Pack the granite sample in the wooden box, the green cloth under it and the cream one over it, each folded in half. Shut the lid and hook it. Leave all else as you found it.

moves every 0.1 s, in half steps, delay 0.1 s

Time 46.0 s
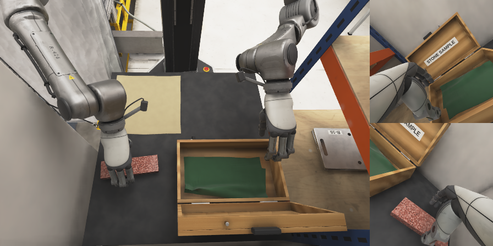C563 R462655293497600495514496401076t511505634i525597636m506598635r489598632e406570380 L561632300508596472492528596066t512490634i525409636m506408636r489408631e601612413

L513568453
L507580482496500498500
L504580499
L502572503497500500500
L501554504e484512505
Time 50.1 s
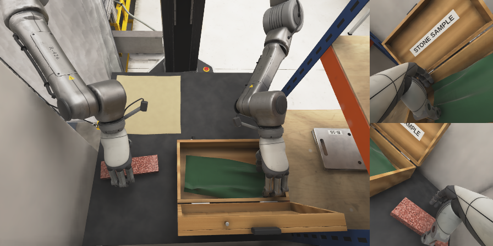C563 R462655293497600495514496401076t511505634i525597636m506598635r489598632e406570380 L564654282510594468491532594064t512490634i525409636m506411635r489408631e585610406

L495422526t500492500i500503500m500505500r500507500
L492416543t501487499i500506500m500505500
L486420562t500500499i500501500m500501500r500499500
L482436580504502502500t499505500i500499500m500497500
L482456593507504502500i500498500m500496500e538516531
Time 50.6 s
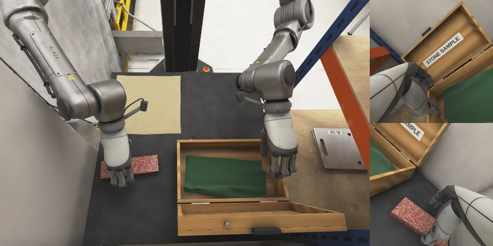C563 R461655293497600495514496401076t511505634i525597636m506598635r489598632e405570380 L561635293510594468491533594053t513482634i525412635m506415635r489413631e595610409

L483474602510504503500e537520537
L484486606512504503500r500499500e533522541
L485492608514504505500e528524541
L484494606514506505500e524524539
L483496608514506505500e521524539
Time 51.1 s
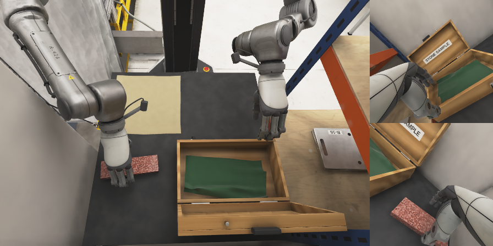C563 R461655293497600495514496401076t511505634i525597636m506598635r489598632e406570380 L557630319505597475494525597060t512487634i525411635m506411635r489411631e605616420

L483494608514506505500e517522540
L485494604512504503500e515520536
L486494592511504504500
L490496570510504503500
L493498545
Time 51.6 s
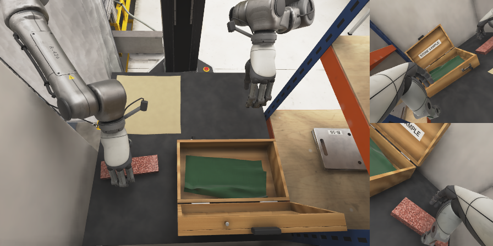C563 R462655293497600495514496401076t511505634i525597636m506598635r489598632e406570380 L552629344501599483497517599060t512487634i525411635m506411635r489411631e609623431

L497500522
L499500508503500500500
hold
hold
R501506504t500499500i500499500m500498500r500499500
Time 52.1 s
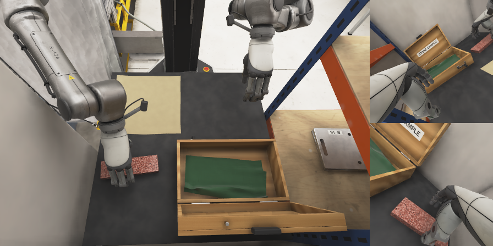C563 R462655293497600495514496401076t511505634i525597636m506598635r489598632e406570380 L552629348500599486498514599060t512487634i525411635m506411635r489411631e610624433

R499514506499502498500t500502500i500496500m500495500r500495500
R500526507
R501530504i500497500
R501528504t500502500
R501520504
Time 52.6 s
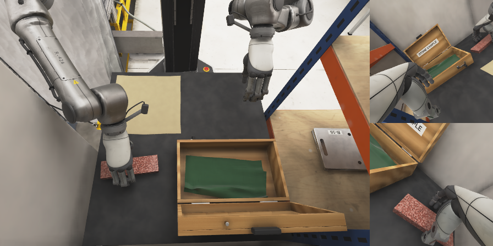C563 R461661293497600495513495401070t511506634i525593636m506593635r489593632e406573381 L552629348500599486498514599060t512487634i525411635m506411635r489411631e610624433

R502510503t500502500
Rt500499500i500499500m500499500
Rt500507500i500495500m500497500
Rt500500499i500498500m500498500r500498500
Rt501503500i500496500m500496500r500495500
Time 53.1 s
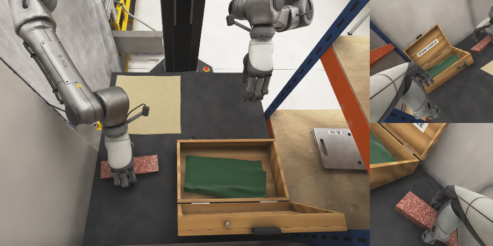C563 R462663294497600495513495401064t512510634i525590636m506591636r489593632e407575381 L552629348500599486498514599060t512487634i525411635m506411635r489411631e610624433

Rt501503500i500495500m500495500
Rm500495500r500495500
Rt501504500i500497500m500496500r500496500
Rt501504500
Rt500501500i500499500r500498500
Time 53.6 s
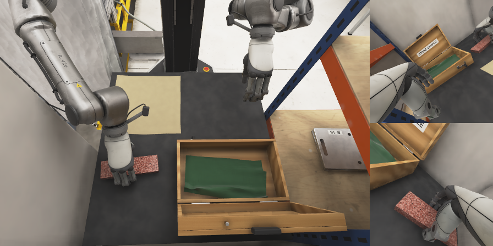C563 R461663294497600495513495401055t512513634i525585636m506585636r489586632e407575381 L552629348500599486498514599060t512487634i525411635m506411635r489411631e610624433

Rt500507499i500496499m500498499r500495500
Rt501514498i500492499m500496499r500494500
Rt502525495i499487497m500493498
R500498503t503536491i498481496m500490498r500494499
Rt503536491m500491498
R501494502t503538490i499479496m500488498
R501486502t503538490r500494499
R501472502t503538490m500488497
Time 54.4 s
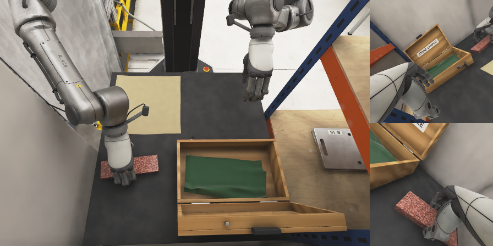C563 R461663294497600495514495401049t513516634i525581635m506582635r489582632e407575381 L552629348500599486498514599060t512487634i525411635m506411635r489411631e610624433

R502450503t503538490i498479495
R502436503t503539489
R502438503t503539489
R502454503t503539489
R504476505t503538489
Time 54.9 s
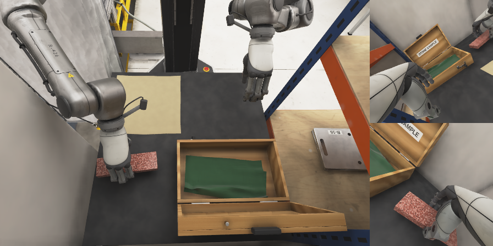C563 R461653293497600495513495401049t513516634i525581635m507582635r489582632e404569381 L552629348500599486498514599060t512487634i525411635m506411635r489411631e610624433

Rt503538489
Rt503538490
Rt503538490
R501490504t503538489
R502480503t503538489
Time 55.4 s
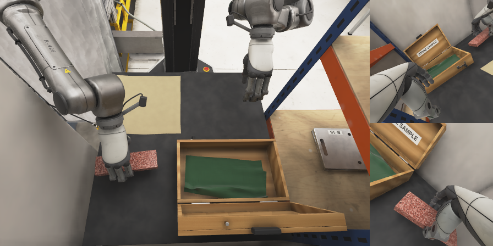C563 R461651294497600495513495401049t513516634i525581635m507582635r489582632e404568381 L552629348500599486498514599060t512487634i525411635m506411635r489411631e610624433

R507466502t503538489
R526446501500502500500t503538489
R548436501t503538490
R582448499501502502500t503538490
R603472498501504502500t503538490
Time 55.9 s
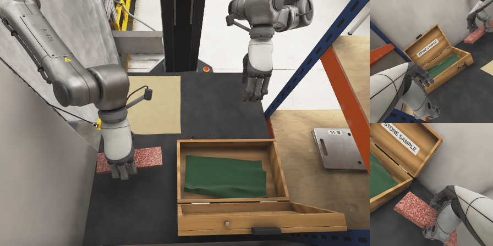C563 R468640293498600495512495401049t513516634i525581635m507582635r489582632e405563379 L552629348500599486498514599060t512487634i525411635m506411635r489411631e610624433

R612488497t503538489
R612492497498504501500t503538489
R610492498498506501500t503538490
R612492499500506500500t503538490
R612494499500504500500t503538489
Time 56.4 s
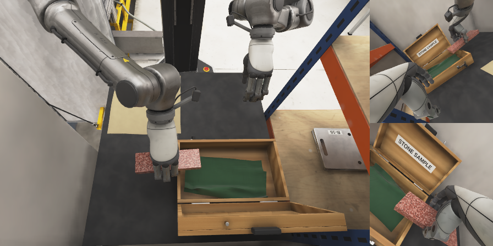C563 R496639292497600496508496400049t513516634i525581635m507582635r489582632e425564371 L552629348500599486498514599060t512487634i525411635m506411635r489411631e610624433

R610492498497504500500t503538489
R610492498497504500500t503538490
R610492498500506500500t503538490
R606498499t503538490
R599506499497504500500t503538489
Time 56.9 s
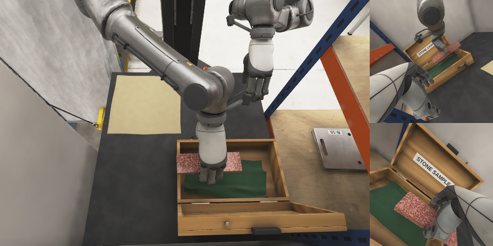C563 R524639290496600497504497400049t513516634i525581635m507582635r489582632e453565368 L552629348500599486498514599060t512487634i525411635m506411635r489411631e610624433

R570530500t503538489
R538550501497502500500t503538490
R510568503t503538490
R500568503t503538490m499489497
R495556504t503538490
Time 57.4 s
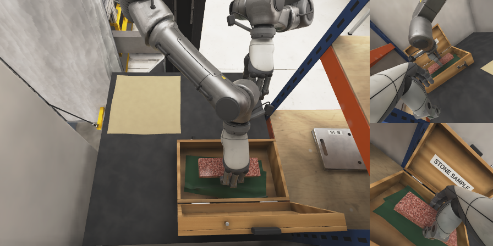C563 R538651290496600496502496400049t513516634i525581635m507582635r489582632e475571372 L552629348500599486498514599060t512487634i525411635m506411635r489411631e610624433

R495538504t503538490
R495524504t503538490
R494516505t503538490r500494499
Rt503538490
R495496504t503538490
